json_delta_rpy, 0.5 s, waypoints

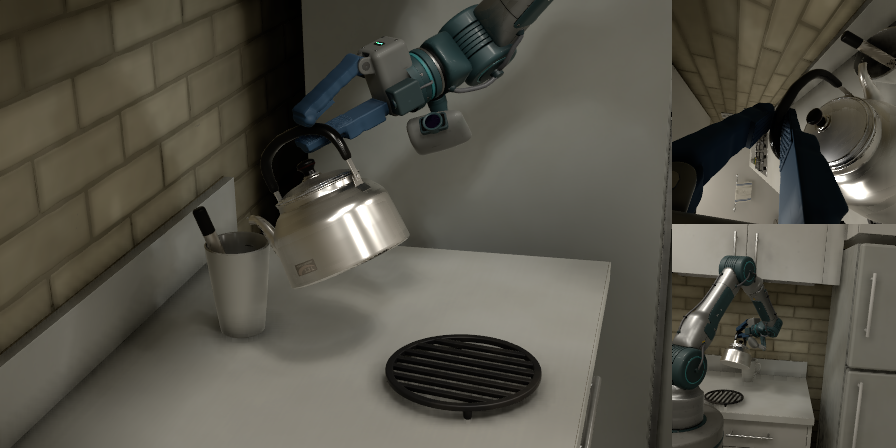R 122 678 277, -68 66 -31, 19 -25 -95, 14. Camera -1056 277 625, 90 28 -34, 29 -96 -3

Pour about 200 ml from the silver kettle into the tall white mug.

{"arm": {"position": {"x": 7.3, "y": 20.6, "z": 11.8}, "rotation": {"roll": -8.5, "pitch": 3.1, "yaw": -0.6}, "grip": 0.00}}
